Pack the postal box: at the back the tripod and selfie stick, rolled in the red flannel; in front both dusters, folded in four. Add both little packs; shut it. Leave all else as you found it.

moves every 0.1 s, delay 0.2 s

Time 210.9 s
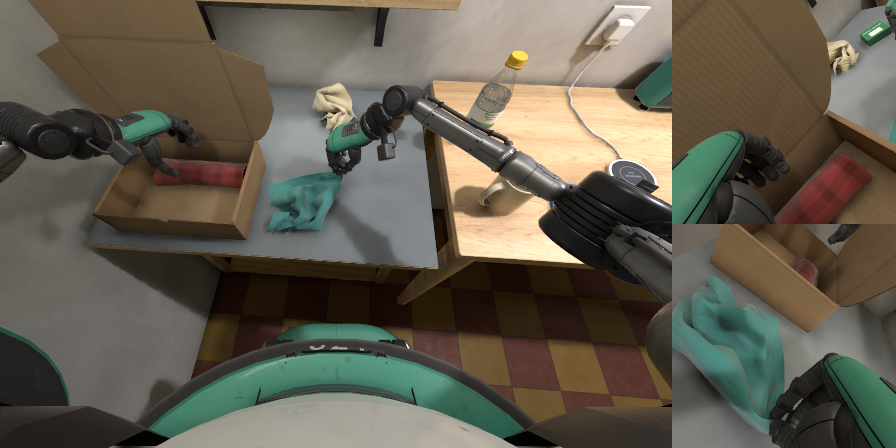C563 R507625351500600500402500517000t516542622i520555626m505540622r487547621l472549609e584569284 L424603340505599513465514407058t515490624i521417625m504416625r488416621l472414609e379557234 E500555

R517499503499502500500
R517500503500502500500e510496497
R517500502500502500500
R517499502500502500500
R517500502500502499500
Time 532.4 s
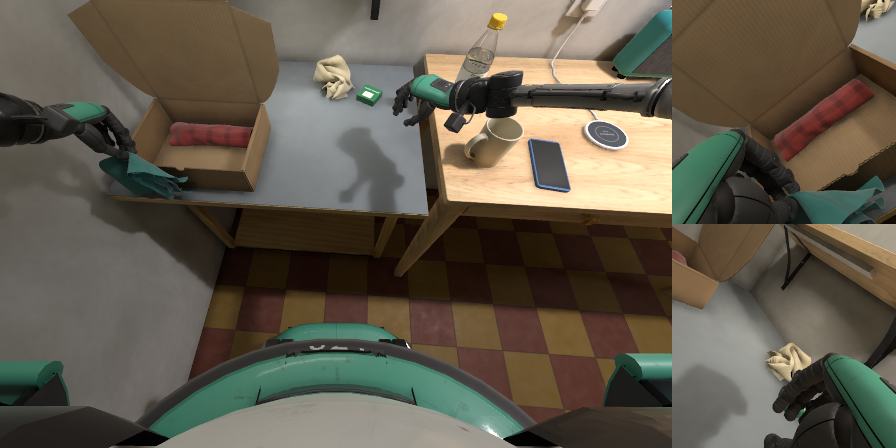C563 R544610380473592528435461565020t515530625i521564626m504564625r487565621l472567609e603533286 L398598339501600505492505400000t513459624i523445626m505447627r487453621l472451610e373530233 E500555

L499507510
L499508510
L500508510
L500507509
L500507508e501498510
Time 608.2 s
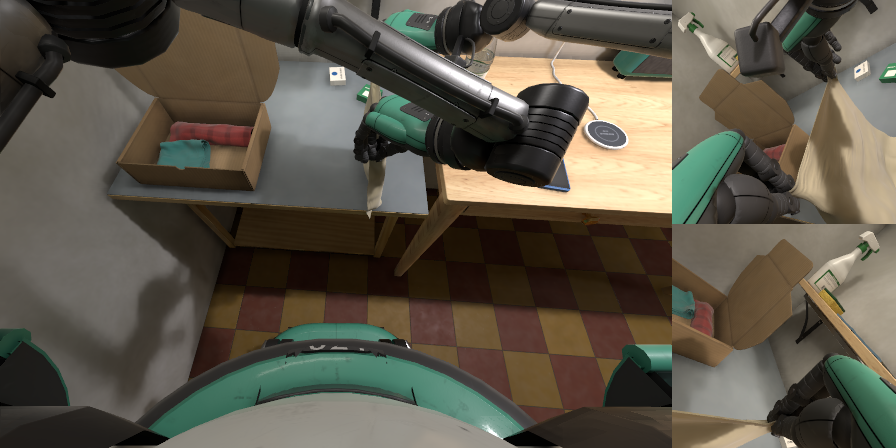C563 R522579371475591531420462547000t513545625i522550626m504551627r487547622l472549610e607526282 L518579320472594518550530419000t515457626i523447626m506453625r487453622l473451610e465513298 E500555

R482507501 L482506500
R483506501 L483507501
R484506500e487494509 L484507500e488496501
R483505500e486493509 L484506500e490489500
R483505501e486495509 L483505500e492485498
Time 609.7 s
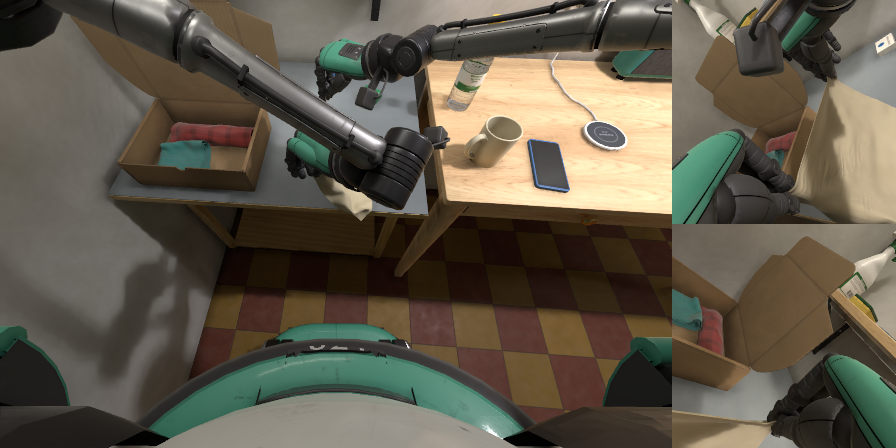C563 R496590373475591532420462547000t513545625i522550626m504551627r487547622l472549610e586522296 L492591321472594518550530419000t515457626i523447626m506453625r487453622l473451610e446511301 E500555

R490511501e488503505 L490510501
R491512501e489503504 L490511501
R493511501500500500500e490504504 L491511500e493510501
R495506500e494503502 Le494509501
Re498502501
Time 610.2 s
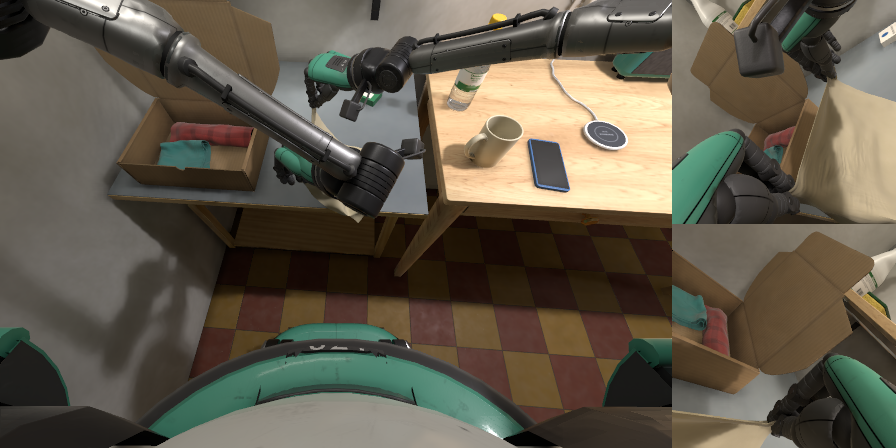C563 R491596373475591532420462547000t513545625i522550626m504551627r487547622l472549610e580523298 L487596322472594518550530419000t515457626i523447626m506453625r487453622l473451610e442513301 E500555

L500499500
hold
hold
Re506511499
hold
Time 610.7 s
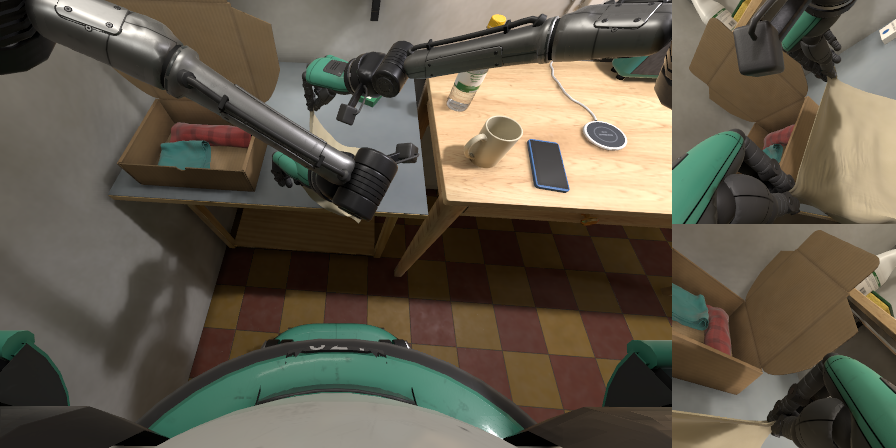C563 R490597373475591531420462547000t513545625i522550626m504551627r487547622l472549610e578524299 L486598322472594518550530419000t515457626i523447626m506453625r487453622l473451610e440516301 E500555

hold
hold
L500500499
hold
hold
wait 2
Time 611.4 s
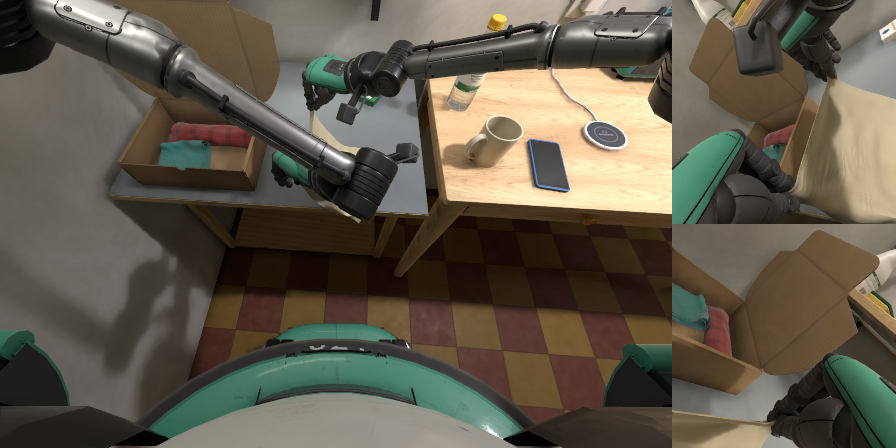C563 R490597373475591531420462547000t513545625i522550626m504551627r487547622l472549610e580526298 L486597322472594518550530419000t515457626i523447626m506453625r487453622l473451610e440516301 E500555

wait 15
R499504500 L499504500501500500500
R499509500 L499509500
R499511500 L499511500
R499510500 L500511500
R500509500499500499500e499509500 L500510500501500499500
R501509500 L500509500
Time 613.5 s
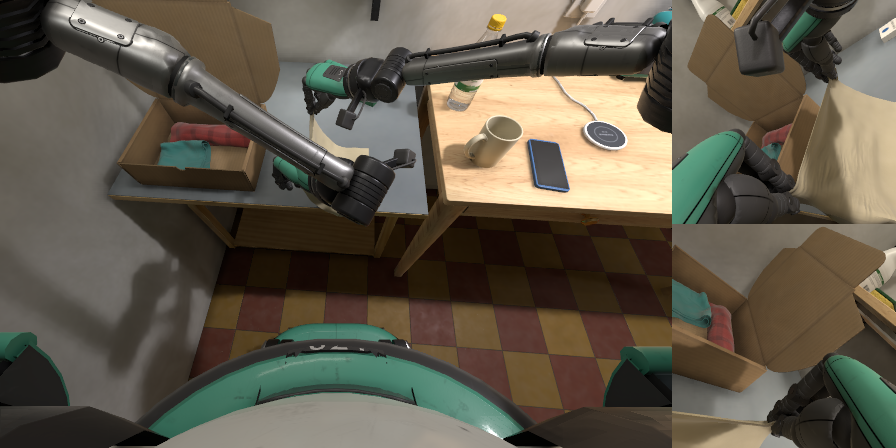C563 R490600373475592531420462547000t513545625i522550626m504551627r487547622l472549610e579529299 L486601322472594518550531419000t515457626i523447626m506453625r487453622l473451610e441518302 E500555

R502508499 L502508500
R504508500e504512498 L504509500
R508508501e509517496 L507508500
R510509500e510517495 L510508500
R511508499e510515494 L512507499
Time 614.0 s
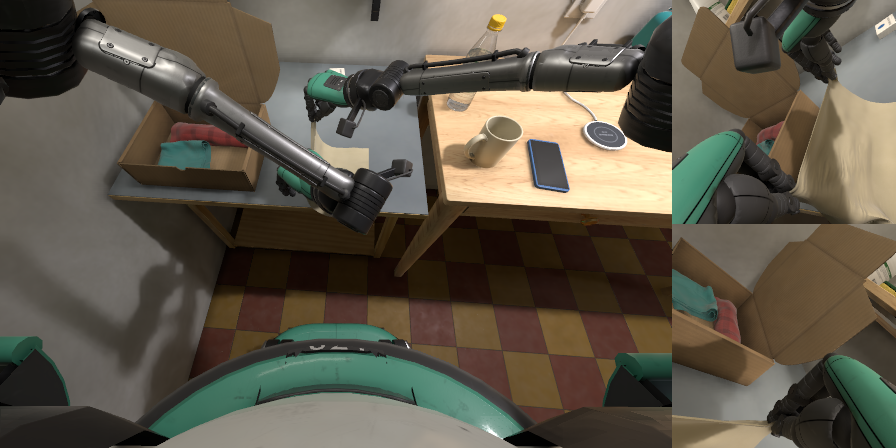C563 R490605373476592531420463547000t513545625i522551626m504551627r487547622l472549610e580534299 L487606322472594519550531419000t515457626i522447626m506453625r487453622l473451610e443521302 E500555

R511506500e510514494 L511506500
R510507499e509513494 L510506499
R510507500e507511495 L509507499
R509505500e507509495 L509505500
R510506499e507510495 L509505500
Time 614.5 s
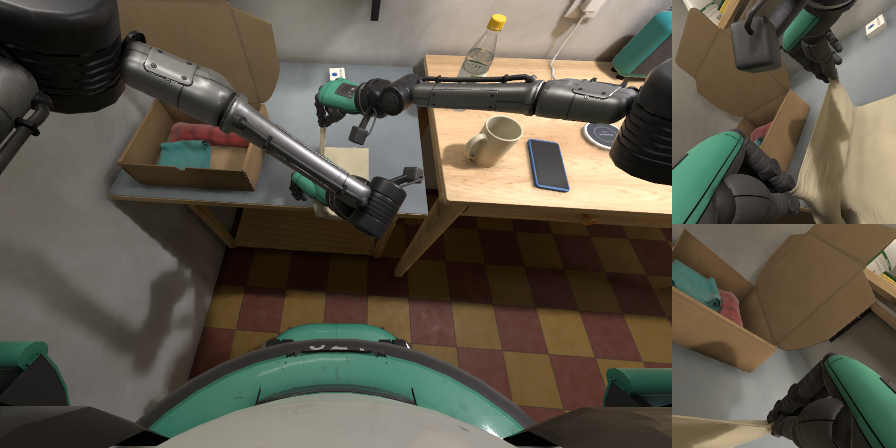C563 R496609373475592530420463547000t513545625i522551626m504551627r487547622l472549610e585542296 L492610322472594519550531419000t515457626i522447626m506453625r487453622l473451610e449525303 E500555

R509505499e506509495 L510505499
R509504500e506508495 L509505499
R509505500e506509494 L509505500
R509506499e505509495 L509505500e506510499
R510505500e505508495 L509505500e504513499
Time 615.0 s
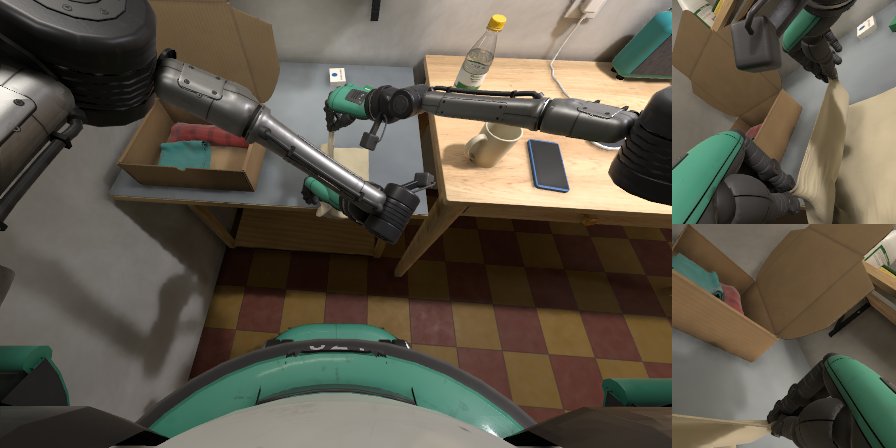C563 R501612373475592530420463547000t513545625i522551626m504551627r487547622l472549610e588546293 L497613322472594519550531419000t515457626i522447626m506453625r487453622l473451610e453528302 E500555

R510506500e505509495 L509506499e504514499
R509507499e505509494 L509507499e505514498
R509507499e504509494 L510507499e505514498
R510507499e504509494 L510507500e506514498
R510508499e504510494 L509508499e506514497
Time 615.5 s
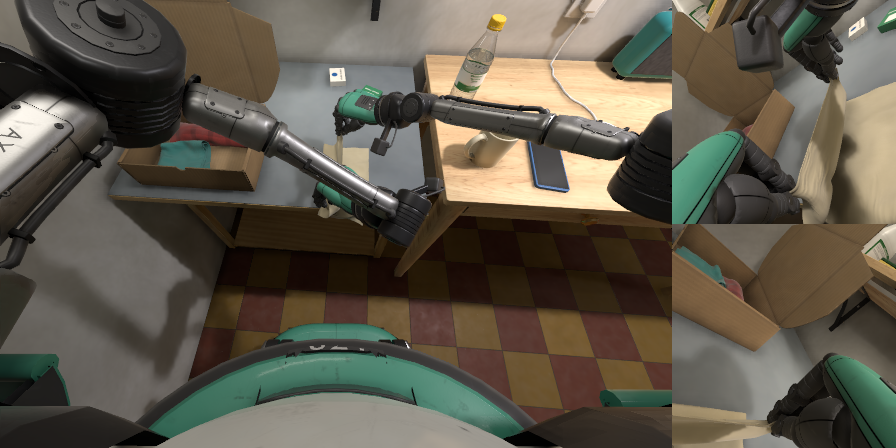C563 R506616373475592530420463547000t513545625i522551626m504551627r487547622l472549610e591551290 L502616322472594519550531419000t515457626i522447626m506453625r487453622l473451610e456535302 E500555

R509508500e503510494 L509509499e506514497
R509509500e502510495 L509508500e506514497
R509509500e502509495 L509508500e505514496
R509508500 L509508499e505514496
R508508499 L508508499e505513496
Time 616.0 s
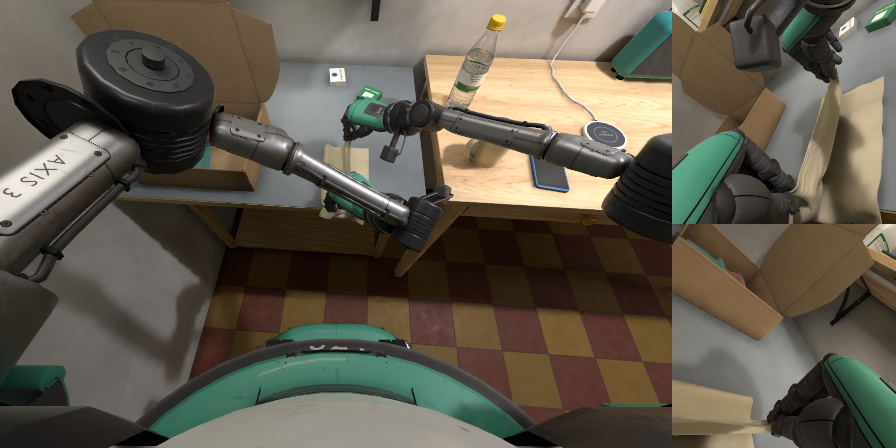C563 R511620373475592530420463547000t513545625i522551626m504551627r487547622l472549610e593556287 L507621322472594519550531419000t515457626i522447626m506453625r487453622l473451610e460542300 E500555

R507508499 L507509499e505513496
R507508500 L506508500e504511496
R507508500 L506508500e504512495
R506508499 L506508499e504513495
R505508499 L505508499500500500500e504512495
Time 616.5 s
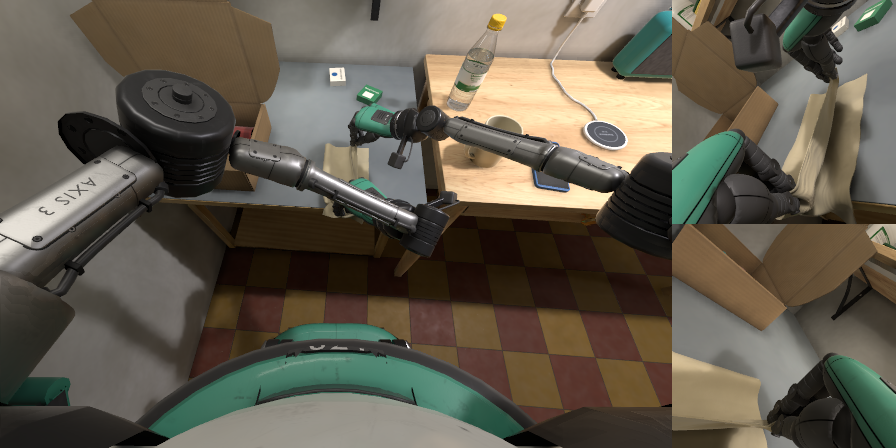C563 R515625373475592530420463547000t513545625i522551626m504551627r487547622l472549610e593560284 L512625322472594519550531419000t515457626i522447626m506453625r487453622l473451610e462549298 E500555

R503505499 L503505500
R501501500
hold
hold
hold
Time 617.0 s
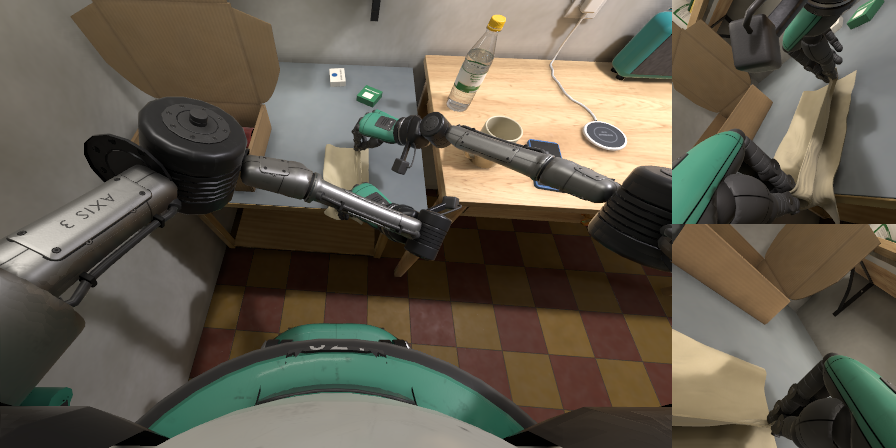C563 R518628372475592530420463547000t513545625i522551626m504551627r487547622l472549610e593563283 L514629322472594519550531419000t515457626i522447626m506453625r487453622l473451610e464554296 E500555

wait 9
R502500499 L503500499
R505500499 L505500499e502507497
R506501499 L506501499e502510496
R506501500 L506501499e503509496
R505500500501500500500 L506501499e504507496
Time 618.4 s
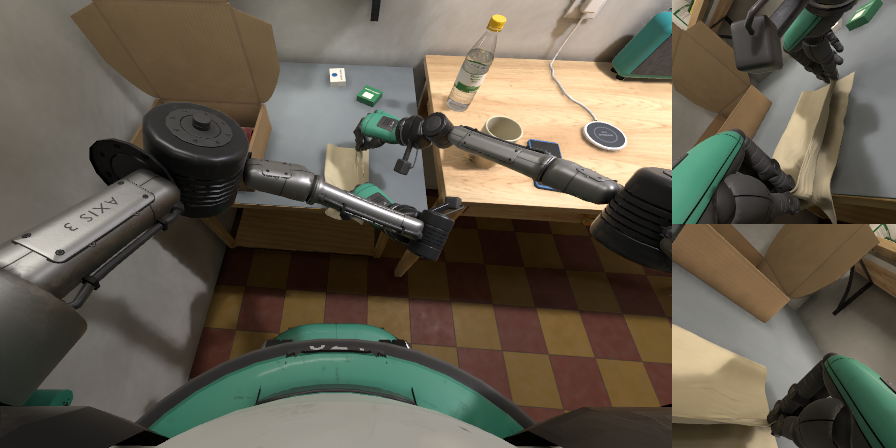C563 R519628372475592530420463547000t513545625i522551626m504551627r487547622l472549610e594563282 L515629322472594519550531419000t515457626i522447626m506453625r487453622l473451610e464555296 E500555

R505500499 L506501499e503507496
R503501499
L501500499
R500499500 L500499500500500500500
R500499500
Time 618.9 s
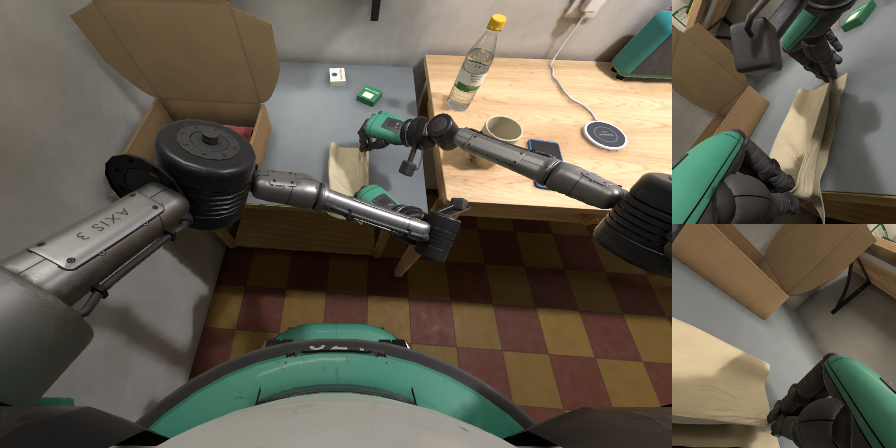C563 R521629372475592531420462547000t513545625i522551626m504551627r487547622l472549610e595564281 L518629321472594519550531419000t515457626i522447626m506453625r487453622l473451610e465558294 E500555

hold
Rt505531486m501489494 Li496521491
Rt504520491i498490495m500495495r500505500l499505500 Lt502478491i498513495m499502498r500495500l499496500
R500499500t502498499i500504500m500507499r499514502l499511500 Lt500498497i498497499m499490499r500490500l497485501e498505498
R500498500t502487500i500512500m500515501r500515501l500517500 L500499499t500511498i499490499m499483500r499483500l499484500
R500498500t502482500i500513499m501512499r501510500l500512500 Lt499516499i498487499r500487500l500489500e497507498
R500498500t502481500i499514499m501509499r501507499 L500498500t500518499i498487498m499487500l501495499
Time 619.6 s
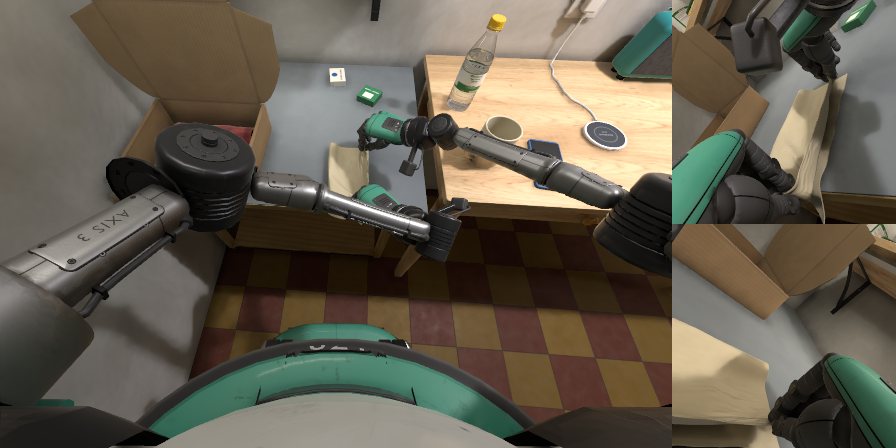C563 R521628372475592531420462547000t513545624i521554626m503555626r487555623l471556610e595564281 L518629321472594519550531419000t515457625i522446627m505449624r487447622l471443610e465559293 E500555

R501498500t500491500i500506500m500502499r500505499l501504500 L500498500499500501500t500508500i499494500m500495500r501495500l501496499e497506498
R501497500i500501500m500501500 L500496500i500499500m500498500e497506497
R501497499499500500500t500501500 L500498499t500498501r500498500e497506497
R502496499 L501497500m500501500e499504497
R503497499t500501500 L502497500i500501500e500503498
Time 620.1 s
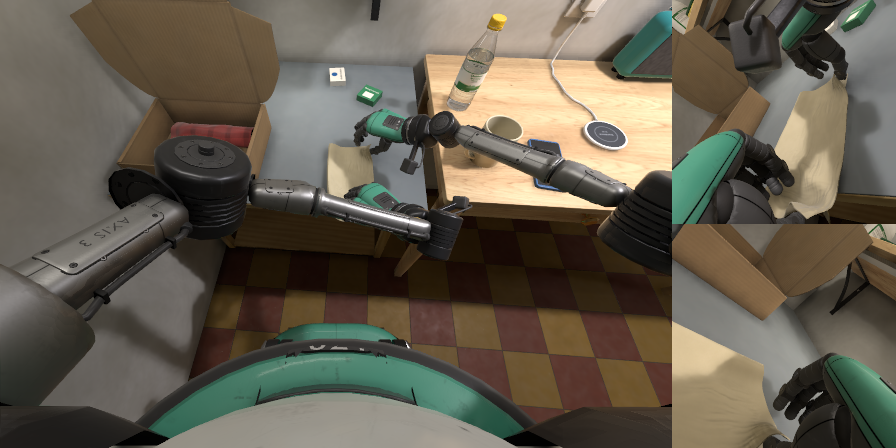C563 R522627372475592531420462547024t515527624i521566625m504566626r487566622l473567610e596563281 L518628321472594518550531419024t515473624i521434625m504434625r488434622l472433609e464562292 E500555

R504496499 L505496499e503500499
R505496499 L506496498e506497501
R506494499 L506494499e506493502
R506493499 L506493499e506491503
R504491499 L505491499e505488504
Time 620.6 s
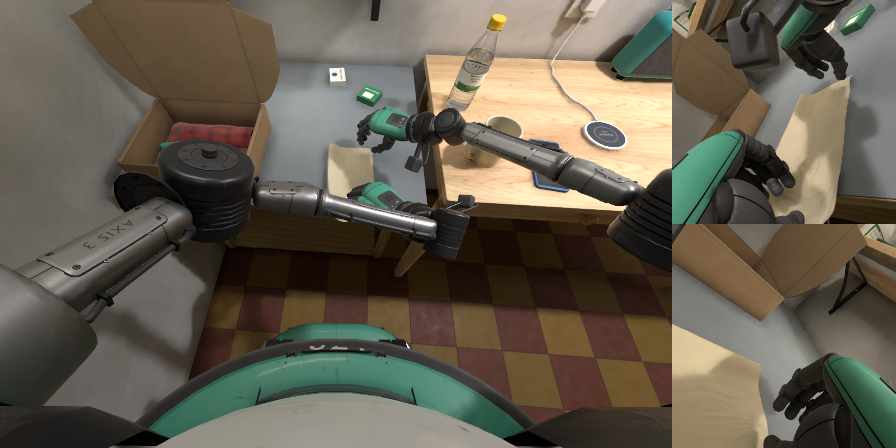C563 R524625372475592530420463547023t515528624i521566625m504566626r487566622l473568610e597562280 L520626321471594518550531419022t515472625i521435625m504434625r487434622l472432609e465563292 E500555

R502490499 L503491498e504487505
R502488499 L502488498e504484506
R501486498 L502486498e503482506
R501484498 L501483498e503479506
R501484498 L501484498e503480506
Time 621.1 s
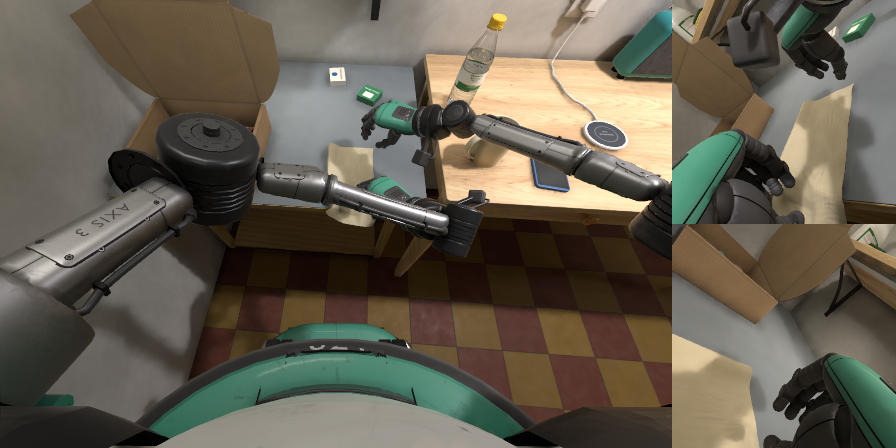C563 R526620371475592531420463547023t515528624i521566625m504566626r487566622l473568610e601559280 L522621320472594518550531419022t515472625i521435625m504434625r487434622l472432609e468556294 E500555

R500489499 L500490499e502487504
L500496500
hold
hold
R502498492502502503500t500497500i500503500m500503500r500503500l500504500 L494499499504506500500t500503500i500497500m500497500r500497500l500497500
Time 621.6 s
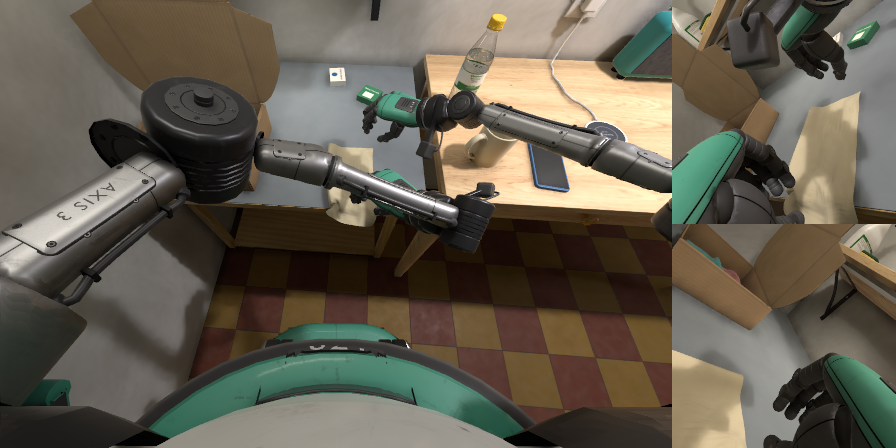C563 R526615370475592530420463547023t515528624i521566625m504566626r487566622l473568610e603555280 L522616320472594518550531419022t515472625i521435625m504434625r487434622l472432609e469549296 E500555

R504496484503504505500t500491500i500508500m500508500r500509500l500509500 L487498497508511500500t500509500i500491500m500492500r500492500l500492500e482498506
R505495480503504506500t500486500i500514500m500513500r501511500l500513500 L484497496509513500500t500514500i500486500m500486500r500489500l501489500e477500506
R504496480503504507500t500483500i500517500m500515500r501512500l500517500 L484498497509513501500t500517500i500483500m500485500r500488500l500483500e478501504
R504498481503504507500t500482500i500518500m500516500r500514501l500514499 L485499497509513501500t500518500i500483500m500483500r500486500l500482499e479501503
R504499481503505506500t500484500i500515500m500516500r500516500l500511498 L485500497509513501500t500516500i500484500m500484500r500484500l500484498e479502503
